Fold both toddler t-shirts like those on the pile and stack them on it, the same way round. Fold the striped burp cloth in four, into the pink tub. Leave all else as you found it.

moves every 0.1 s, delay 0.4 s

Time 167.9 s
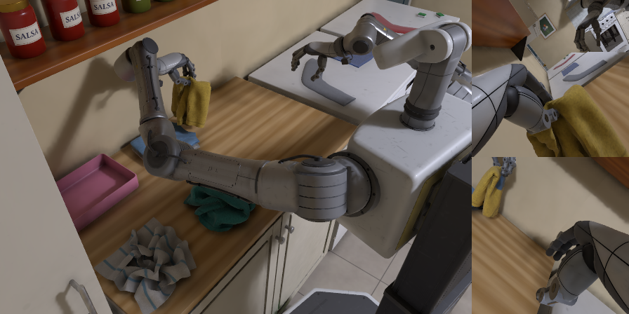C542 R558682563470594516418466545059t512513634i525588635m506589636r488589631e675674536 L458676537532588534439547436000t518452631i520435636m506438636r489444632e459665429

L497507495501500499500t503472484
L497507494t503472484
L496507493t503472485
L494505492t503472485
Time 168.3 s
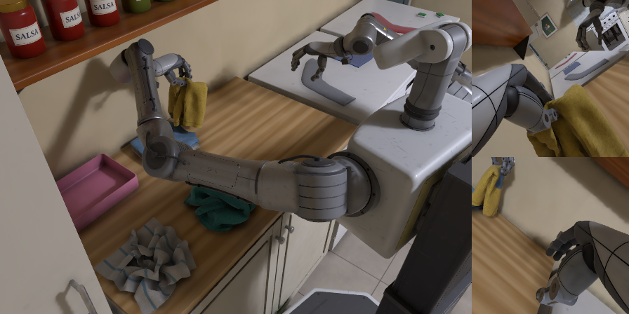C542 R558682563470594516418466545059t512513634i525588635m506589636r488589631e675674536 L456676536532588535440547435000t518452631i520435636m506438636r489444632e458665428

L493504490501499499500t503472484
L491503488t503472484
L489502485501500499500t503472484
L487501483501500499500t503472485
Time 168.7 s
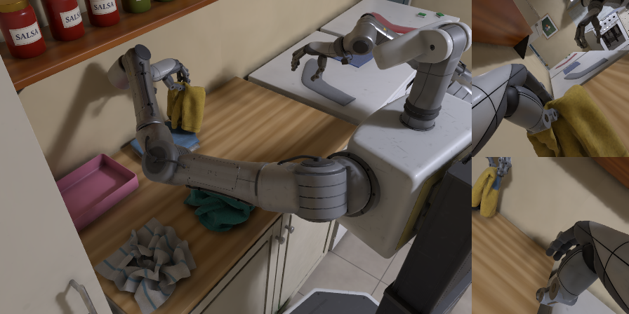C542 R558682563470594516418466545059t512513634i525588635m506589636r488589631e675674536 L454680534533588535441548436000t518452631i520435636m506438636r489444632e458667427

L486501482501499499500t503472485
L486502482501499499500t503472485
L486502482t503472484
L488503483501500499500t503472484
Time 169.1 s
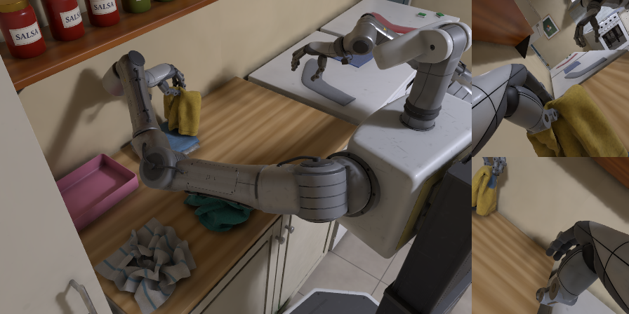C542 R558682563470594516418466545059t512513634i525588635m506589636r488589631e675674536 L450682530533587537441550436000t518452631i520435636m506438636r489444632e457669423

L488505484501499499500t503472484
L488507485501499500500t503472485e497501490
L488508485502499500500t503472485
L488510485502499500500t503472485
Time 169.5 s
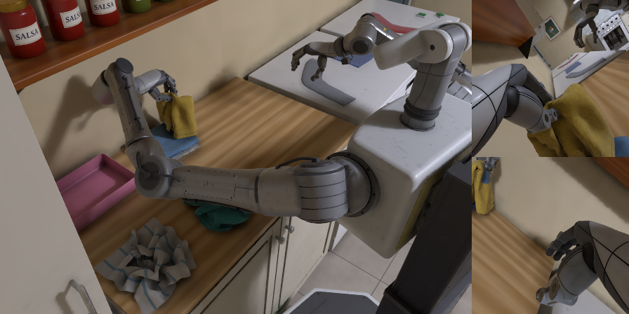C542 R558682563470594516418466545059t512513634i525588635m506589636r488589631e675674536 L444683523534586538443551436000t518452631i520435636m506438636r489444632e455671417

L489511485501499500500t503472484
L490511486501499500500t503472484
L491512487502498500500t503472484
L491511488t503472485
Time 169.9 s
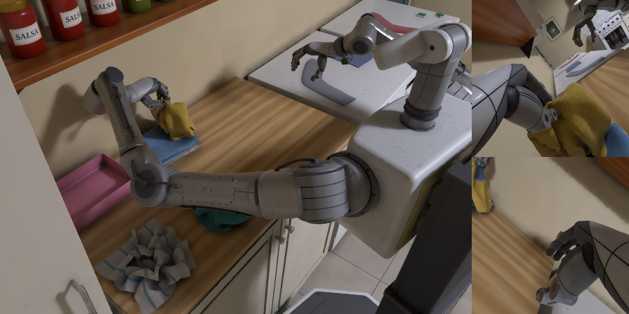C542 R558682563470594516418466545059t512513634i525588635m506589636r488589631e675674536 L439686517534585540444553436000t518452631i520435636m506438636r489444632e453672412

L492512489501499500500t503472485
L493512490t503472485
L493513491501499500500t503472484
L493513491t503472484
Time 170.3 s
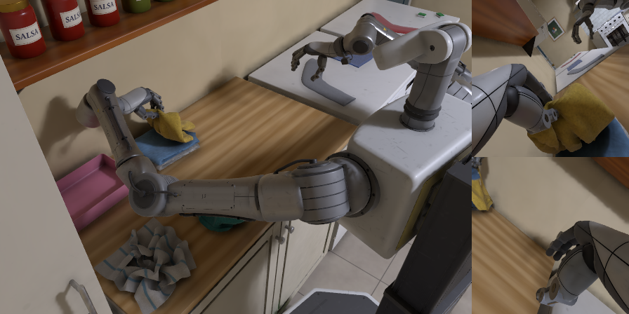C542 R558682563470594516418466545059t512513634i525588635m506589636r488589631e675674536 L434691511533584543445554436000t518452631i520435636m506438636r489444632e453676407

L494513492501499500500t503472484
L495513493t503472485
L495513493500499500500t503472485
L496513493500499500500t503472485
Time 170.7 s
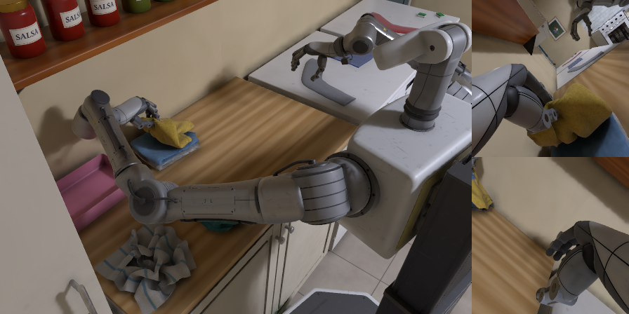C542 R558682563470594516418466545059t512513634i525588635m506589636r488589631e675674536 L430697507533583545446555436000t518452631i520435636m506438636r489444632e453678405

L497512494501499500500t503472484
L497511495t503472484
L497511496501500500500t503472484
L497511496t503472485
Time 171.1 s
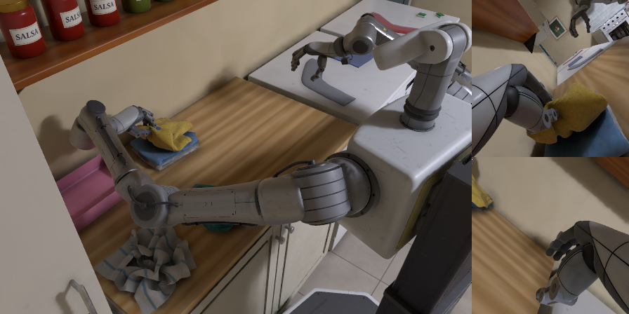C542 R558682563470594516418466545059t512513634i525588635m506589636r488589631e675674536 L428703505532583546447556436000t518452631i520435636m506438636r489444632e454680404

L498511496t503472485
L499508497500500499500t503472485
Lt503472484
Lt503472484
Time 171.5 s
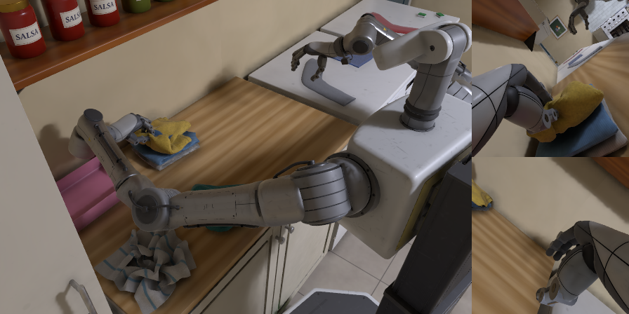C542 R558682563470594516418466545059t512513634i525588635m506589636r488589631e675674536 L426708503532582547448557437000t518452631i520435636m506438636r489444632e454682403

Lt503472484
Lt503472485
Lt503472485
Lt503472485
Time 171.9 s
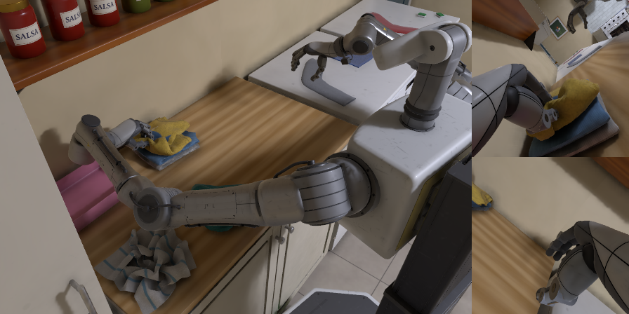C542 R558682563470594516418466545059t512513634i525588635m506589636r488589631e675674536 L425712502533582547448558437000t518452631i520435636m506438636r489444632e455683405

Lt503472484
Lt503472484
Lt503472484
Lt503472484
Lt503472485
Lt503472485
Lt503472485
Lt503472484
Lt503472484
Lt503472484
Lt503472484
Lt503472485
Lt503472485
Lt503472485
Lt503472484
Lt503472484
Lt503472484
Lt503472484
Lt503472485
Lt503472485
Lt503472485
Lt503472484
Lt503472484
Lt503472484
Lt503472484
Lt503472485
Lt503472485
Lt503472485
Lt503472484
Lt503472484
Lt503472484
Lt503472484
Lt503472485
Lt503472485
Lt503472485
Lt503472484
Lt503472484
Lt503472484
L501500499t503473485
Lt502480491i502521492m500510496
L501501498t501486494i502518494m500508497
L500502498t500490496i501516495m501507497r500499500
L499502498t499498500i500509497m501504498r500497500
L500501498t498509502i501500499m501498499r500492499
L500501497t499507502i500502499m500500499r500495499
L500500497500500501500t498509501i500497499m500497499r500494500
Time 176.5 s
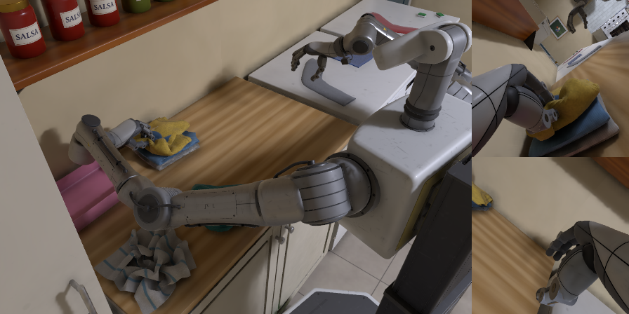C542 R558682563470594516418466545059t512513634i525588635m506589636r488589631e675674536 L425712502533582547448557437000t518452632i524436636m506438636r489444632e455683405

L500499497499500501500t499506501i500499500m500498500r500498500
L500498498499500502500t499508500i500495499m500495500r500496500
L500498498498500502500t500502500i500498500r500498500
L500498498t500502499i500496500m500495500r500495500
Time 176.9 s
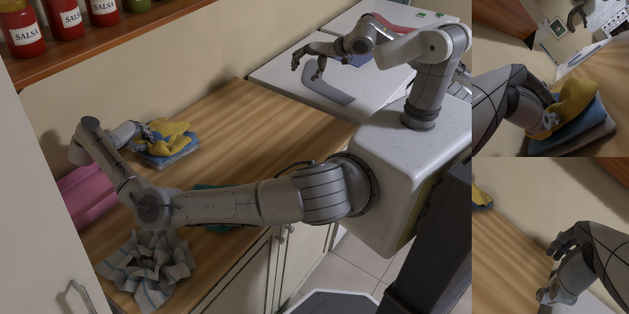C542 R558682563470594516418466545059t512513634i525588635m506589636r488589631e675674536 L424713501533582547448557437006t517460634i525437636m507437635r489438631e455683405

L500497497498500501500t500501500m500498501r500497500
L500497497498500502500t499504500i500495500m500496500r500494500
L499497497t500502500i500498500m500499500r500498500
L499497497499500502500t499504500i500496500m500496500r500496500
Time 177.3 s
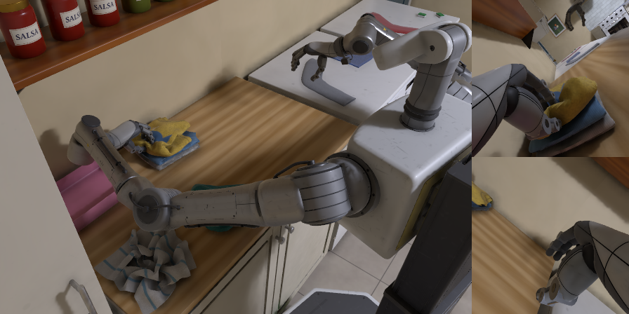C542 R558682563470594516418466545059t512513634i525588635m506589636r488589631e675674536 L424713501531583545447555436018t516467634i525433635m507433635r489434631e455683404

L499496497498500502500t500501500i500499500m500499500r500499500
L499495496497499502500t499504500i500496500m500496500r500496500e497493499
L498494495497499502500t500501500i500499500m500499500r500499500e497492496
L497494493497499503500t499504500i500496500m500496500r500496500
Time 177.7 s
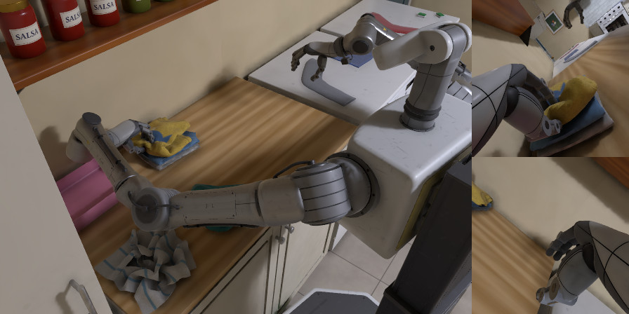C542 R558682563470594516418466545059t512513634i525588635m506589636r488589631e675674536 L423712500530585543446552434025t515470634i525429635m507429635r489428631e454682403

L497492492497498503500t500501500i500499500m500499500r500499500
L496491491496498503500t499504500i500496500m500496500r500496500
L497491491496498503500t500501500i500499500m500499500r500499500
L498491492497498503500t499504500i500496500m500496500r500496500
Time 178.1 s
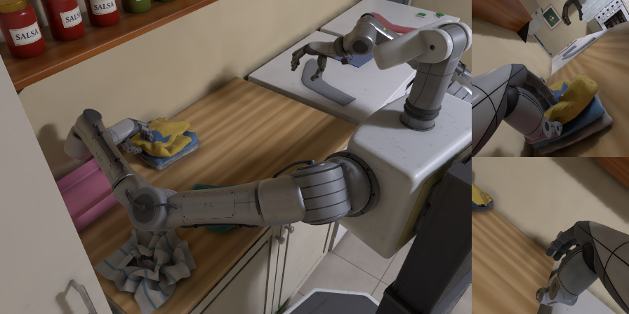C542 R558682563470594516418466545059t512513634i525588635m506589636r488589631e675674536 L422711498526588540445548432031t515473634i525426635m507426635r489425631e453680401

L499491494497498503500t500501500i500499500m500499500r500499500
L500491496496497502500t499504500i500496500m500496500r500496500
L502491497496494501500t500501500i500499500m500499500r500499500
L504492497496493501500t499504500i500496500m500496500r500496500
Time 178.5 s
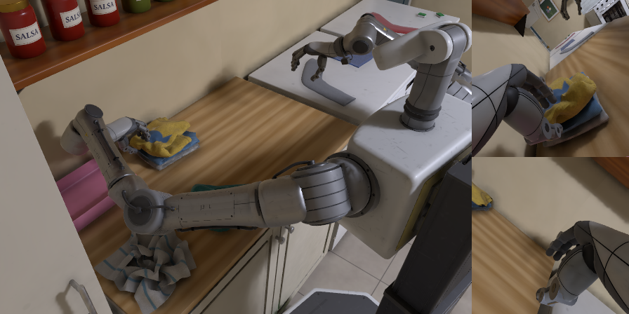C542 R558682563470594516418466545059t512513634i525588635m506589636r488589631e675674536 L420708495521591536445541428037t514476634i525423635m507422635r489422631e451678397

L505492497496493501500t500501500i500499500m500499500r500499500
L505492497497493500500t499504500i500496500m500497500r500496500
L506492496497492501500t500501500i500499500m499500500r500499500
L506491496496492501500t499504500i500496500m500496500r500496500
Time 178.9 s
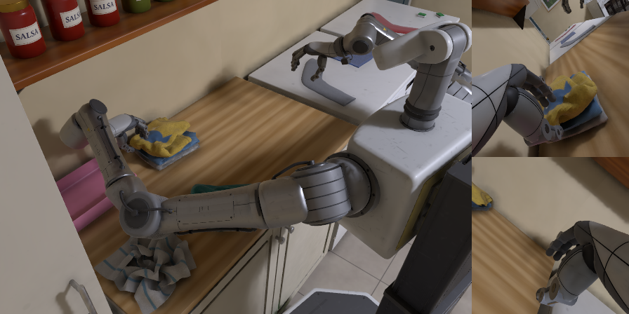C542 R558682563470594516418466545059t512513634i525588635m506589636r488589631e675674536 L420705493517593532448536422043t514479634i525419635m507419635r489419631e450677393

L507491495496493501500t500501500i499500500m500499500r500499500
L508492495496493501500t499504500i500497500m500496500r500497500
L509492495497493500500t500501500i500499500m500499500r500499500
L509491495497493500500t499504500i500496500m500496500r500496500
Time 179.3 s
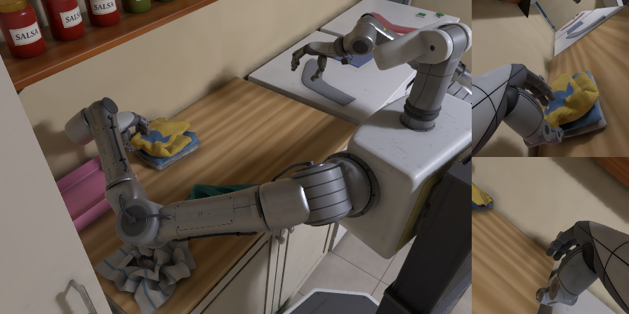C542 R558682563470594516418466545059t512513634i525588635m506589636r488589631e675674536 L421702492512595528457530415049t513481634i525416635m507417635r489416631e449677387

L509491494496493501500t500501500i500499500m500499500r500499500
L510492494496493501500t499504500i500496500m500497500r500497500
L511492494496493501500t500501500i500499500m500499500r500499500
L511491494496492501500t499504500i500496500m500496500r500496500
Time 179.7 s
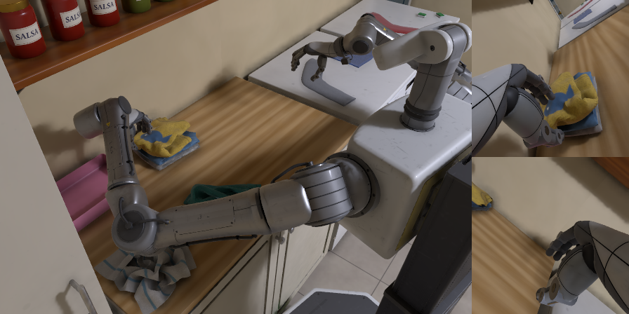C542 R558682563470594516418466545059t512513634i525588635m506589636r488589631e675674536 L424698490508597523466524409054t513484634i525414635m506413635r489413631e449675382

L511491494496492501500t500501500i500499500m500499500r500499500e498492492
L513491494497493500500t500503500i500497500m500497500r500497500
L513491494497493500500t500501500i500499500m500499500r500499500
L513492493496493501500t500503500i500497500m500497500r500497500
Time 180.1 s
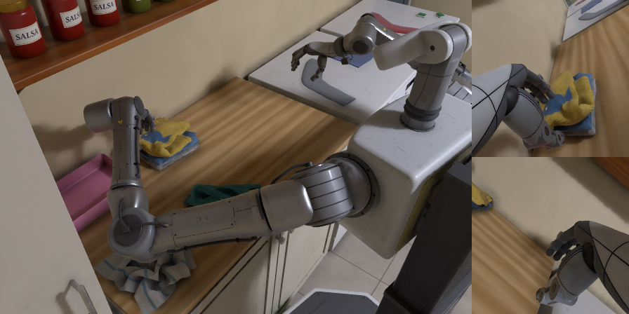C542 R558682563470594516418466545059t512513634i525588635m506589636r488589631e675674536 L428695488505598518476518405060t512487634i525411635m507411635r489410631e448673377

L513491494496493501500i500498500
L510493496497495500500
hold
L501499499500500500500
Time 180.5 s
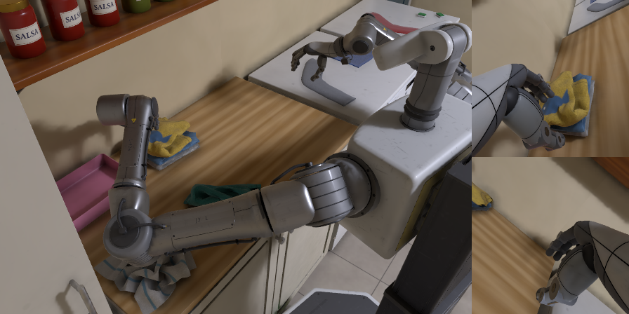C542 R558682563470594516418466545059t512513634i525588635m506589636r488589631e675674536 L433692486502599513487513402065t512490634i525408635m507408635r489408631e447670373

hold
hold
B499493506
B497479516
